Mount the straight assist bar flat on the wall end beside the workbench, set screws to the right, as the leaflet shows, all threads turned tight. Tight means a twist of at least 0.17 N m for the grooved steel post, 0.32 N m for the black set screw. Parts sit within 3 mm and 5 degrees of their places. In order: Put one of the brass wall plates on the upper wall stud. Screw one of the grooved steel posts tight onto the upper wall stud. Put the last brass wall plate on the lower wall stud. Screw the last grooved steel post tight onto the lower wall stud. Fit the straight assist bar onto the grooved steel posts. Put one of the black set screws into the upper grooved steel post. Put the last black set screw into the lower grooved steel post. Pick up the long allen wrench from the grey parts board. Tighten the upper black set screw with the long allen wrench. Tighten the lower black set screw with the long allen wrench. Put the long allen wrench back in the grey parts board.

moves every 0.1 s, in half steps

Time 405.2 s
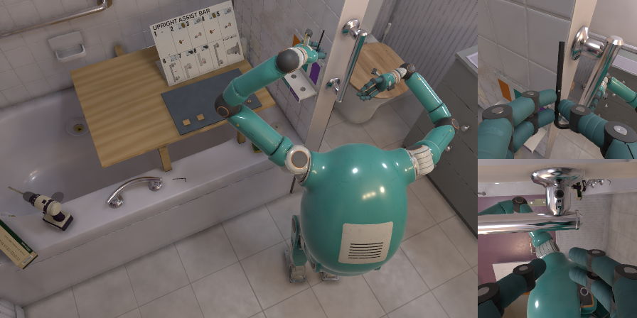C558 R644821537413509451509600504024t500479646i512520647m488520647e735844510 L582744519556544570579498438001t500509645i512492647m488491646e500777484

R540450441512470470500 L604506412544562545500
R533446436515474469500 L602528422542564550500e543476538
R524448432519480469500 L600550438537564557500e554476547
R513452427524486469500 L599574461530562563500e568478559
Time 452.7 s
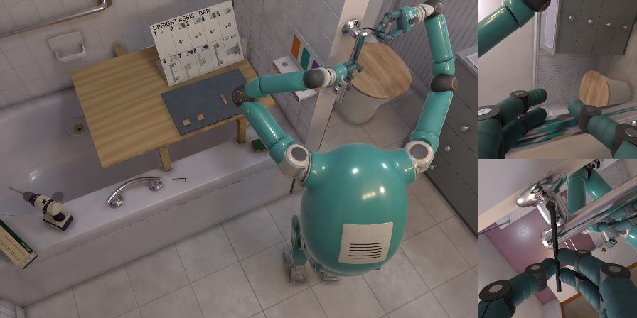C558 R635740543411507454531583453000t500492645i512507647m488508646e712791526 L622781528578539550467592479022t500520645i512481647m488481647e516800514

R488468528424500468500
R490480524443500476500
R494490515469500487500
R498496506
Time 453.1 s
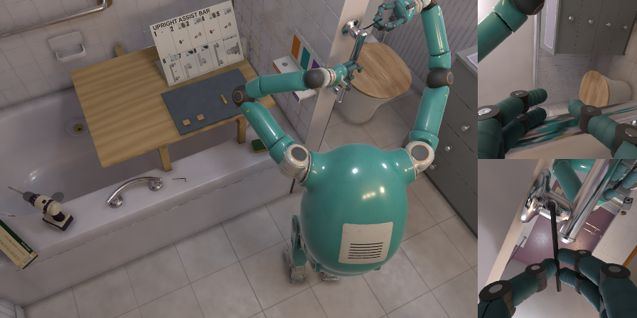C558 R633736547412503452543549424000t500492645i512507647m488508646e705785526 L622781528578539550467592479022t500520645i512481647m488481647e516800514

R504498502
R507500503 Lm500500499
R511500505
R516502504507500503500
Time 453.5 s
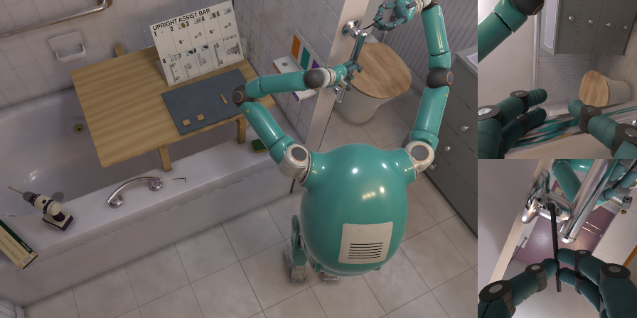C558 R634736548412503452543549424000t500492645i512507647m488508646e706785526 L622781528578539549467592479022t500520645i512481647m488481646e516800514

R518518488546502519500
R516536472586502538500e552536494
R514550471606500547500e555550493 Lm500499501
R509556478610500548500e545560497
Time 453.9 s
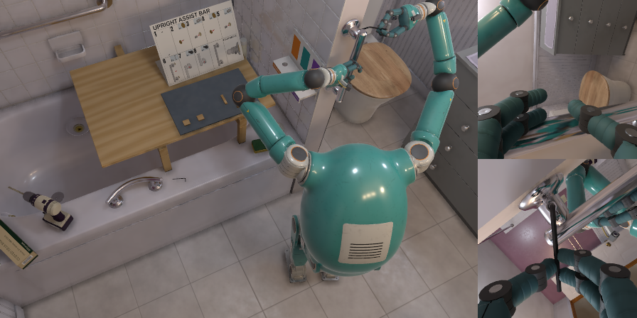C558 R638742543411507455526588461000t500492645i512507647m488508646e714792525 L622781528578539549467592479022t500520645i512481647m488481646e516800514

R504560491610500548500e528568505
R499560502611500546500e516568509
R493558517611500546500e504566510 Le502500501
R487556527610500548500e495564513
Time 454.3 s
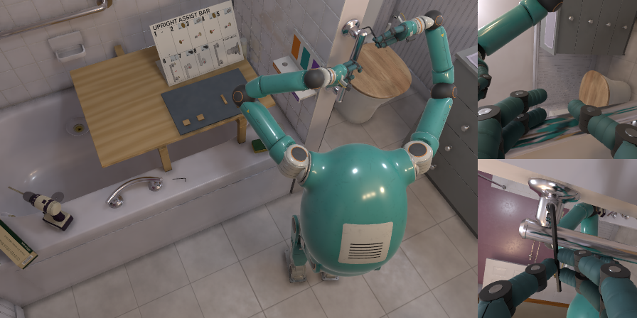C558 R638755543408509462492591541000t500492645i512507647m488508646e719806526 L622781528578539550467592479022t500520645i512481647m488481647e516800515

R482548538610498548500e474562520
R481536540603498543500e465550520
R486522529565500527500e475532513
hold
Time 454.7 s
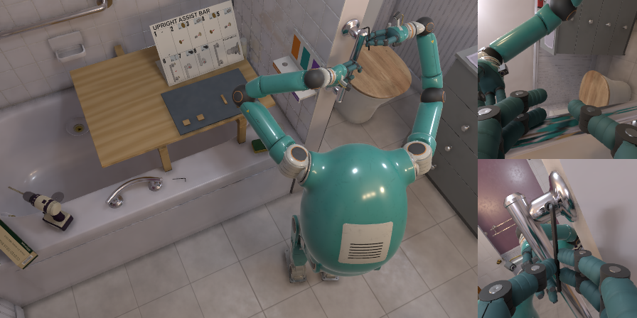C558 R635762550406505467472542586000t500492645i512507647m488508646e713817530 L622781528578539550467592479022t500520645i512481647m488481647e516800515

hold
R500498500500500500500
hold
hold
R496502498
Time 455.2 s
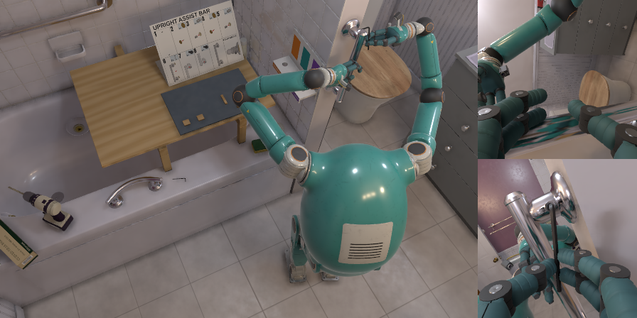C558 R634763550406505467471538588000t500492645i512507647m488508646e713817530 L622781528578539550467592479022t500520645i512481647m488481647e516800515

R493502497
R492502499
R492502499
R495500496496500498500
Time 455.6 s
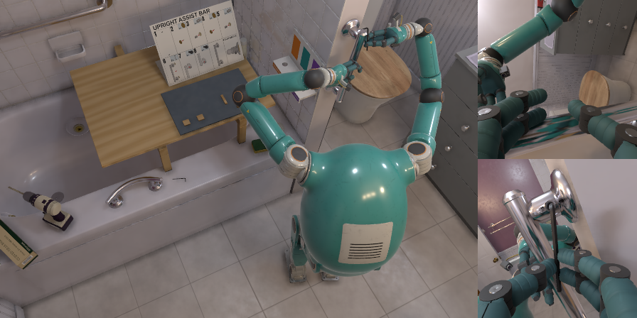C558 R633763550406505467471538588000t500492645i512507647m488508646e713818530 L622781528578539550467592479022t500520645i512481647m488481647e516800515

R498498495493500497500
R500498496489500495500
R500498496487500495500
R500496496487500495500
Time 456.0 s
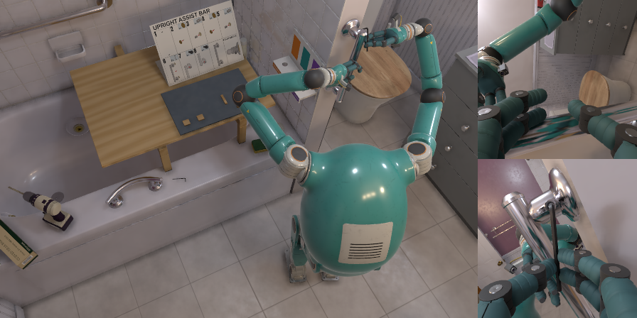C558 R633762548406505467473545585000t500492645i512507647m488508646e714817530 L622781528578539550467592479022t500520645i512481647m488481647e516800515

R500496496489500495500
R501498498493500497500
hold
hold
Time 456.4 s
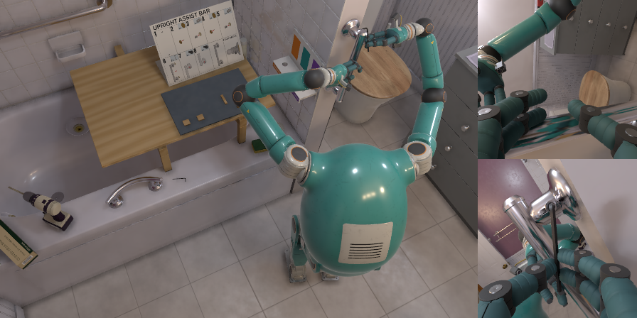C558 R633762547406506466474550582000t500492645i512507647m488508646e714816529 L622781528578539550467592479022t500520645i512481647m488481647e516800515

R506488485462500482500
R512472470423500466500
R513460469409500459500
R509456478407500459500
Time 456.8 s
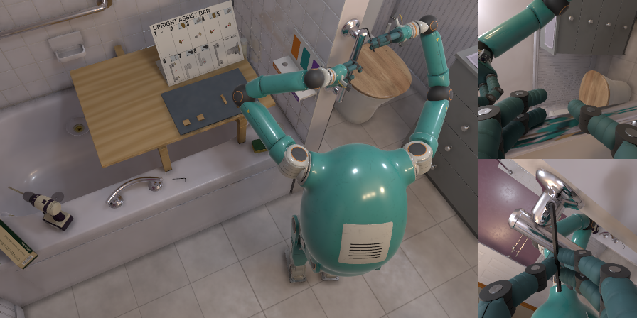C558 R635757543408509463487585551000t500492645i512507647m488508646e718809527 L622781528578539550467592479022t500520645i512481647m488481647e516800515

R505450487407500459500
R502448494408500461500
R498448504408500461500
R495450513407500459500m500478488
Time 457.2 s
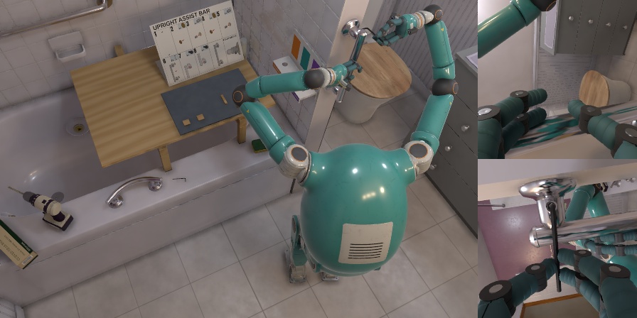C558 R636746541410508457516598485000t500492645i512507647m488508646e716797526 L622781528578539550467592479022t500520645i512481647m488481647e516800515

R491452522407500459500
R488458528410500462500
R487468527424500468500
R491480522444500474500
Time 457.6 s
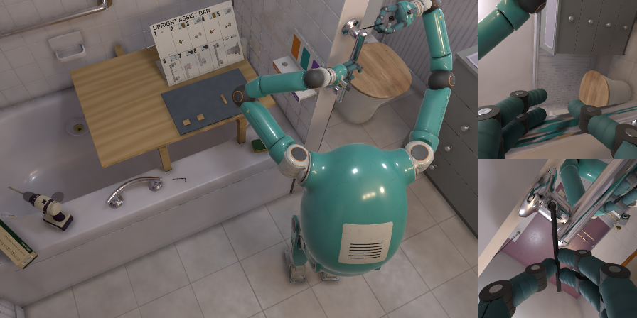C558 R634737546412504452540561432000t500492645i512507647m488508646e708787526 L622781528578539550467592479022t500520645i512481647m488481647e516800515

R495490513469500487500
R500496506
R503498503 Lm500501500
R507498503
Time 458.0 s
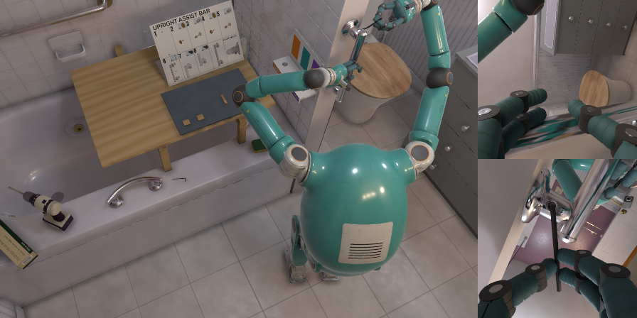C558 R633736548412503452543548424000t500492645i512507647m488508646e705785526 L622781528578539550467592479022t500520645i512481647m488481647e516800515

R511500505
R516502503507502503500
R515520489546502519500e534514492
R516536472587500536500e549536492
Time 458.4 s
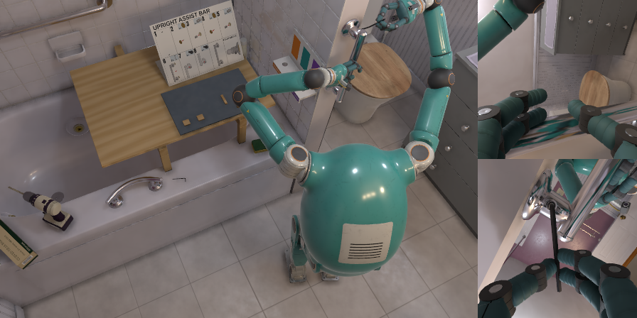C558 R635736548412503453541554427000t500492645i512507647m488508646e709786525 L622781528578539550467592479022t500520645i512481647m488481647e516800515

R515550469605500544500e548552499 Lm500500499
R509556478610500548500e544562499
R504560491610500548500 Lm500499500
R498562504610500548500
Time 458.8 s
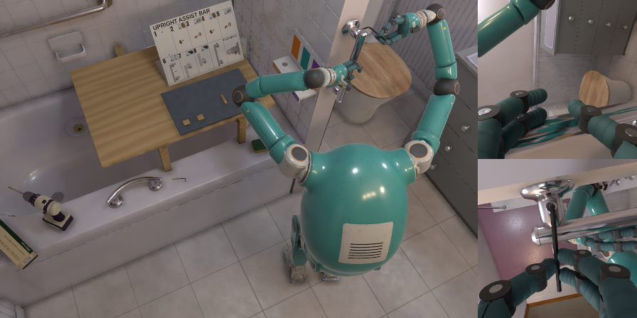C558 R638748542409509459509600501000t500492645i512507647m488508646e718799525 L622781528578539550467592479022t500520645i512481647m488482646e516800514

R493560517611500546500
R488554528611500546500
R483546536610498548500
R480538542602498545500
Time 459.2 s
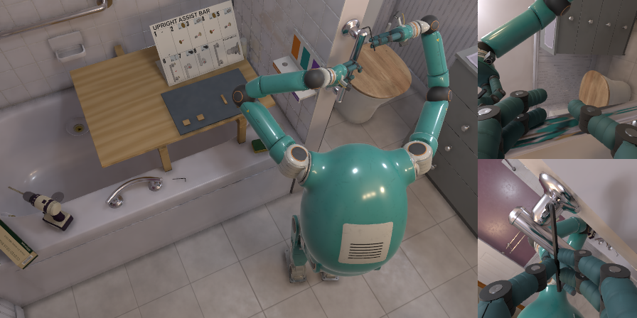C558 R636760547406507465478565573000t500492645i512507647m488508646e716814528 L622781528578539550467592479022t500520645i512481647m488481646e516800514

R486522529565500527500
R494506510524500510500
hold
hold
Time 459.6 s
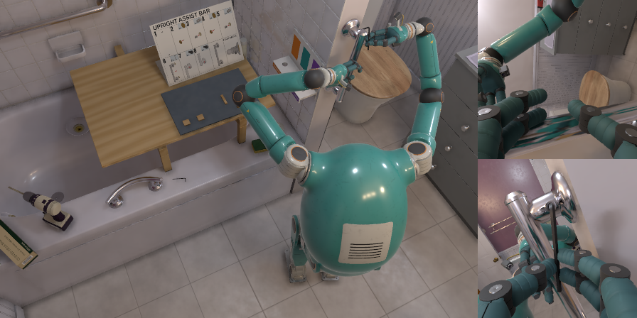C558 R634763550406505467471537588000t500492645i512507647m488508646e713818530 L622781528578539550467592479022t500520645i512481647m488481646e516800514

R496502500
R493504497
R492504499
R494502500e505496498
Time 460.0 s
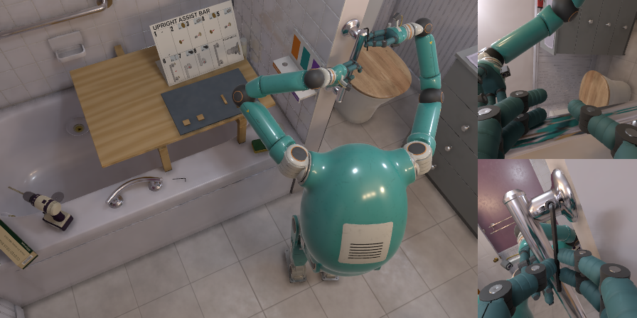C558 R633763550406505467471538588000t500492645i512507647m488508646e713818530 L622781528578539550467592479022t500520645i512481647m488481646e516800514

R494498498496500498500 Lm500499501
R499496493493500497500
R500496494489500495500
R500498496488500493500
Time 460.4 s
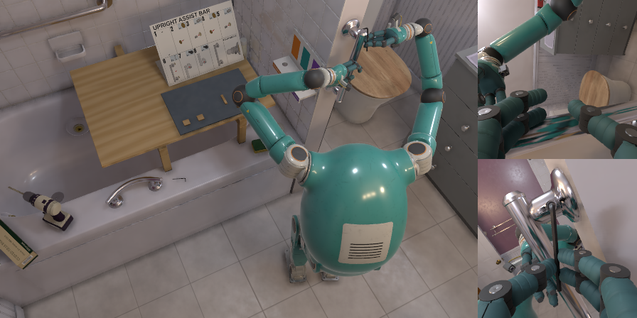C558 R633763549406505467472541586000t500492645i512507647m488508646e714817529 L622781528578539550467592479022t500520645i512481647m488481647e516800514

R500498496488500493500
R500498496489500495500
R501498498493500497500
hold
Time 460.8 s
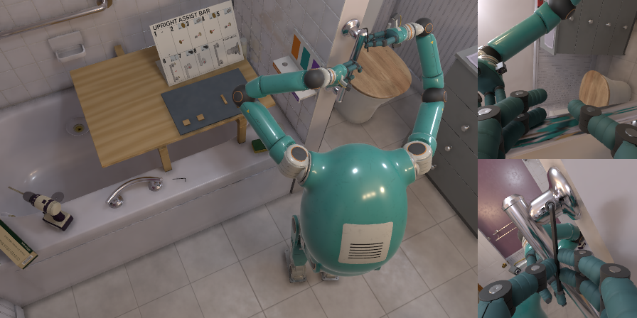C558 R633762547406506466474550582000t500492645i512507647m488508646e715816529 L622781528578539550467592479022t500520645i512481647m488481647e516800514

hold
Lm500500499
R501498498494500498500
R506488485461500484500
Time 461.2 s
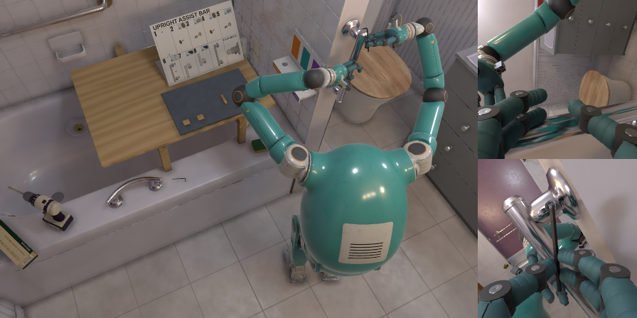C558 R633761547406507466475555580000t500492645i512507647m488508646e715815529 L622781528578539550467592479022t500520645i512481647m488481646e516800514

R512474472427500467500 Lm500499500
R512460470410500460500
R509454478407500459500
R505452487406500461500
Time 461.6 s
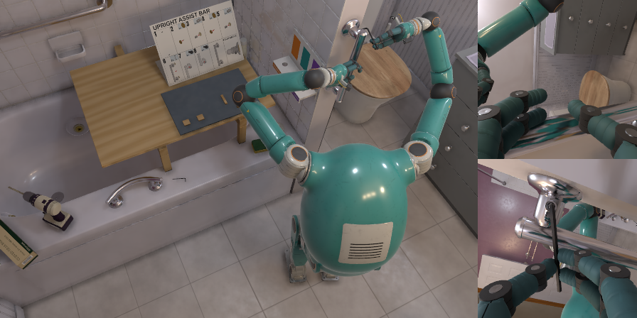C558 R636753541409509460498596528000t500492645i512507647m488508646e718805526 L622781528578539550467592479022t500520645i512481647m488481646e516800514

R502448494406500461500
R498448504407500459500
R493450512409500459500 Lm500499501
R489454521409500459500
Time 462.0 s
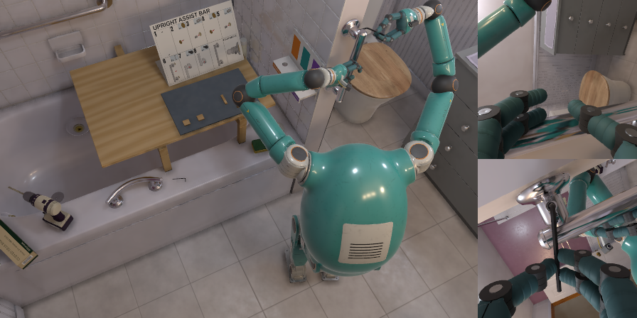C558 R635742542411507454527588461000t500492645i512507647m488508646e714793525 L622781528578539550467592479022t500520645i512481647m488481647e516800515

R488458528410500460500
R488468528423500467500
R490480524443502476500
R494490515469502487500
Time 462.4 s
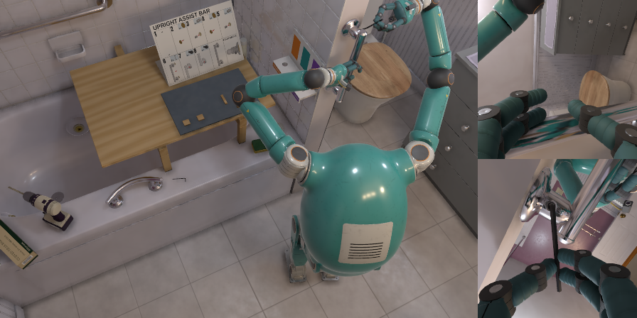C558 R633736547412503452543550425000t500492645i512507647m488508646e707786526 L622781528578539550467592479022t500520645i512481647m488481647e516800515

hold
R503500503
R507500503
R513500505
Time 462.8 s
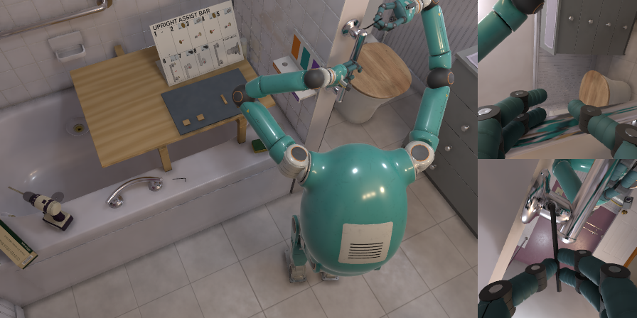C558 R633736548412503452543548424000t500492645i512507647m488508646e706785526 L622781528578539550467592479022t500520645i512481647m488481647e516800514

R516502504507500503500
R517518490546500519500
R516536472586500538500e548536494 Lm500499500
R515550469606500547500
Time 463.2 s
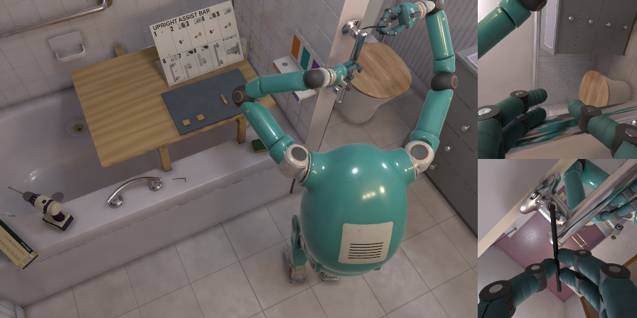C558 R637741544411506454530583452000t500492645i512507647m488508646e712789525 L622781528578539549467592479022t500520645i512481647m488481647e516800515

R510556476611500546500 Lm500500499
R502560490611500546500
R498562504610500548500
R493560517610500548500
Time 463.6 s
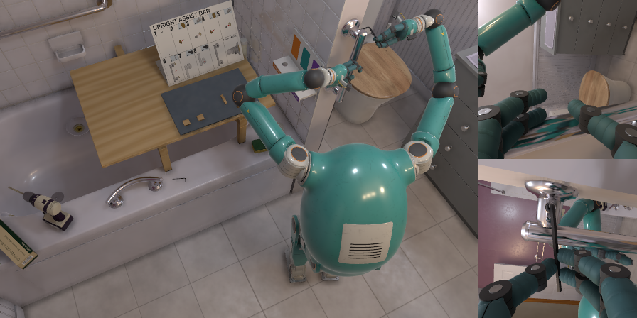C558 R638754543408509461496595531000t500492645i512507647m488508646e719803525 L622781528578539550467592479022t500520645i512481647m488481646e516800515

R488554528610500548500
R483546536611498546500e480556516
R479536541603500543500 Lm500499501
R486520529565500527500
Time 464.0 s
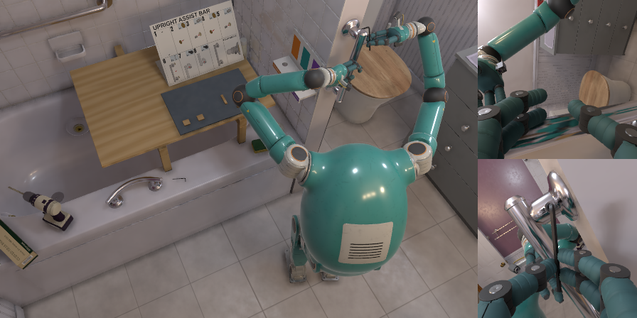C558 R634763550406506467472542586000t500492645i512507647m488508646e715815529 L622781528578539550467592479022t500520645i512481647m488481646e516800515

hold
R499500502504500502500
hold
hold
